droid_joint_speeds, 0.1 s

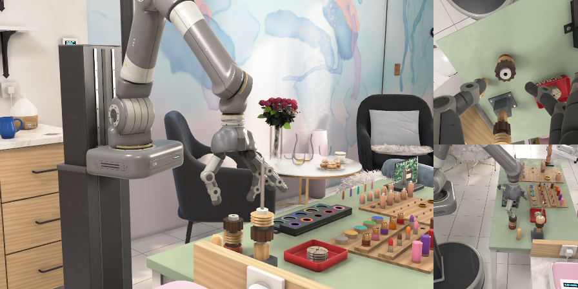R joints 23 17 3 118 -16 49 -78, 498 -169 157, 4 -3 -100, 69 73 0, 69, tips 0 -47 176, 30 119 162, 0 45 178, -30 125 157. Torso joints 698. Base. Camera 1032 -1301 501, -45 88 -17, 89 46 0

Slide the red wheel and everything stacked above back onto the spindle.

[-0.04, 0.14, -0.01, 0.01, -0.02, -0.12, 0.04, 0.54, 0.000, 0.000, 0.000, 0.000, -0.014, 0.012, 0.000, 0.000, 0.000, 0.000, 0.000, 0.000, 0.000, 0.000, 0.000, 0.00]
